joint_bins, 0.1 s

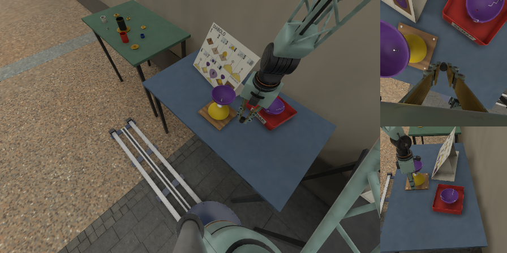R joints -38 33 128 0 19 -155, 498 365 130, 1 0 -100, 22 -98 0, 24. Torso joints 147. Camera 25 258 758, 33 35 -88, 73 -68 0

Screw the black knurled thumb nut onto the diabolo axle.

128 122 125 128 137 122 0 128
